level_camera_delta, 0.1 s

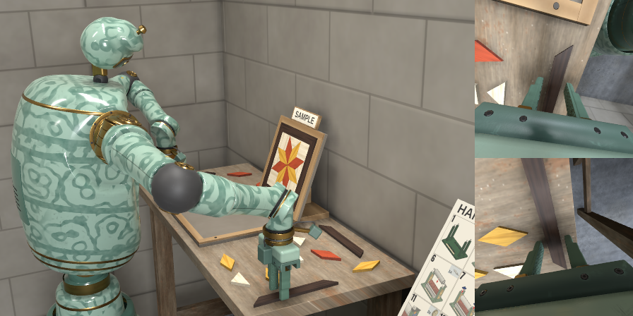R 71 690 1217, -1 100 0, 42 0 -91, 39. L -239 675 1834, 1 100 0, -92 0 -39, 39. Base. Camera 1512, -1 30 96, 100 3 0

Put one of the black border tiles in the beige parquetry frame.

R500504500500500500500 L500500500500500500500 B500500500
